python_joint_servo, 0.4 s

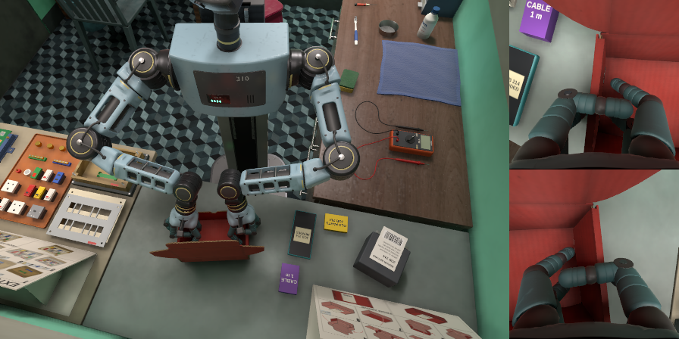R joints 66 42 -91 115 -141 90 -14, 466 -167 839, 41 -23 -88, -4 -97 23, 0, tips 19 -35 132, 19 -22 82, -19 27 126, -19 -30 132. L joints 76 19 -101 104 -131 91 8, 452 48 837, 39 21 -90, 16 -97 -15, 0, tips 18 30 131, 19 24 81, -19 -6 127, -19 14 128. Torso joints 687. Base. Camera 748 104 1834, -47 -4 -88, -3 100 -3
right.servo_j([1.157, 0.736, -1.593, 2.015, -2.455, 1.568, -0.240])
right.gripper.move(0.000)
right.move_thumb(0.019, -0.035, 0.132)
right.move_index(0.019, -0.022, 0.082)
right.move_middle(-0.019, 0.027, 0.126)
right.move_ring(-0.019, -0.030, 0.132)
left.servo_j([1.319, 0.326, -1.760, 1.808, -2.279, 1.583, 0.137])
left.gripper.move(0.000)
left.move_thumb(0.018, 0.030, 0.131)
left.move_index(0.019, 0.024, 0.081)
left.move_middle(-0.019, -0.006, 0.127)
left.move_ring(-0.019, 0.014, 0.128)
torso.move(0.687)
base.move(0.000, 0.000, 0.000)

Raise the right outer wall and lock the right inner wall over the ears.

right.servo_j([1.161, 0.766, -1.578, 2.034, -2.433, 1.536, -0.262])
right.move_index(0.019, -0.021, 0.087)
right.move_ring(-0.019, -0.029, 0.132)
left.servo_j([1.312, 0.324, -1.772, 1.797, -2.287, 1.575, 0.133])
left.move_index(0.019, 0.024, 0.086)
left.move_middle(-0.019, 0.008, 0.118)
left.move_ring(-0.019, 0.000, 0.123)
